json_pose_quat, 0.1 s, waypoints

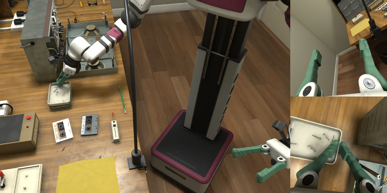R 431 -527 792, 40 -40 -82, -71 -71 0, 1. L 456 296 930, 78 -62 -7, -59 -70 -40, 100. Camera 920 263 1581, -57 -39 -72, -56 83 0
{"right": {"position": [0.431, -0.527, 0.792], "rotation": [0.112, 0.882, -0.366, 0.275], "gripper": 0.001}, "left": {"position": [0.456, 0.296, 0.930], "rotation": [0.087, 0.626, -0.379, 0.677], "gripper": 0.100}}

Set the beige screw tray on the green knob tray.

{"right": {"position": [0.431, -0.527, 0.789], "rotation": [0.111, 0.883, -0.363, 0.276], "gripper": 0.000}, "left": {"position": [0.456, 0.296, 0.931]}}
